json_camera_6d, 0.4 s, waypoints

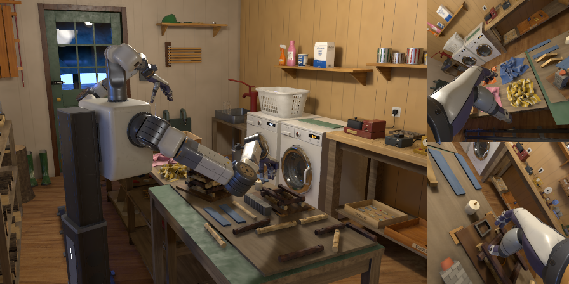R 248 171 1784, 10 97 20, 61 -22 76, 52, tips 15 13 125, 24 80 125, 6 81 125, -10 40 66, -21 39 59. L -268 -219 2004, 0 97 23, -77 15 -62, 96, tips 15 12 123, 21 -106 124, 4 -106 125, -13 -107 122, -28 -104 102. Base. Camera 685, 0 -97 -23
{"right": {"position": [0.248, 0.171, 1.784], "rotation": [-0.782, -0.048, 0.621, 0.614, -0.220, 0.758], "gripper": 0.052, "thumb": [0.015, 0.013, 0.125], "index": [0.024, 0.080, 0.125], "middle": [0.006, 0.081, 0.125], "ring": [-0.010, 0.040, 0.066], "little": [-0.021, 0.039, 0.059]}, "left": {"position": [-0.268, -0.219, 2.004], "rotation": [0.640, 0.175, -0.748, -0.768, 0.150, -0.622], "gripper": 0.096, "thumb": [0.015, 0.012, 0.123], "index": [0.021, -0.106, 0.124], "middle": [0.004, -0.106, 0.125], "ring": [-0.013, -0.107, 0.122], "little": [-0.028, -0.104, 0.102]}, "base": [0.000, 0.000, 0.000]}

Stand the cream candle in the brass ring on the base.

{"right": {"position": [0.227, 0.155, 1.876], "rotation": [-0.964, 0.145, 0.222, 0.184, -0.237, 0.954], "gripper": 0.053, "thumb": [0.015, 0.013, 0.125], "index": [0.024, 0.081, 0.125], "middle": [0.006, 0.081, 0.125], "ring": [-0.010, 0.040, 0.065], "little": [-0.021, 0.039, 0.059]}, "left": {"position": [-0.268, -0.219, 2.004], "rotation": [0.640, 0.175, -0.748, -0.768, 0.151, -0.622], "gripper": 0.096, "thumb": [0.015, 0.012, 0.123], "index": [0.021, -0.106, 0.124], "middle": [0.004, -0.106, 0.125], "ring": [-0.013, -0.107, 0.122], "little": [-0.028, -0.104, 0.102]}, "base": [0.000, 0.000, 0.000]}
